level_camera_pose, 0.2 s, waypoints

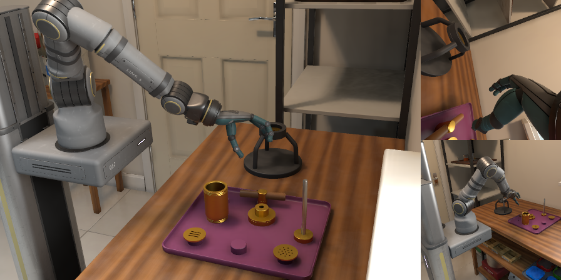R 79 492 1024, 44 84 -32, 89 -37 27, 65, tips 13 1 104, 18 78 105, 3 78 105. Base. Camera 636, -2 42 91, 100 5 0
R520623506544584468589463527065t500500500i500500500m500500500 B500500500

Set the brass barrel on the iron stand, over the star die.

R503627490534586461586488550066 B501499500
